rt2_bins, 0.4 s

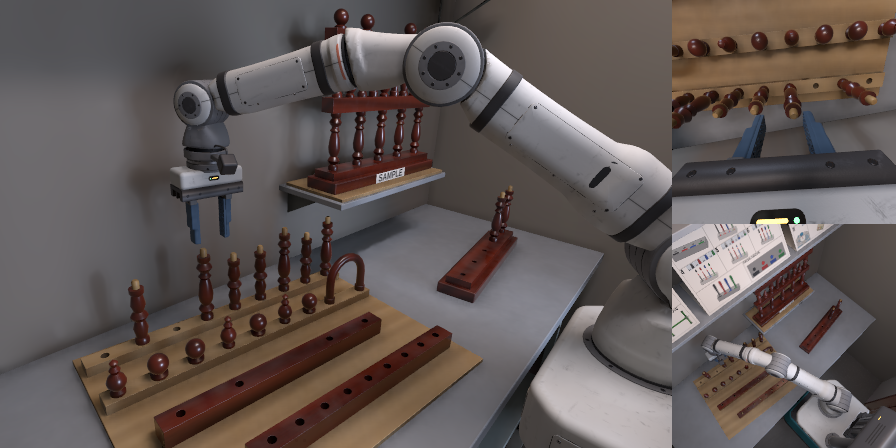R 704 291 200, 0 0 -100, 13 99 0, 44. Base. Camera 94 684 494, 59 -72 -36, -76 -65 6

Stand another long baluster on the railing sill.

0 132 136 125 128 128 128 152 128 128 128
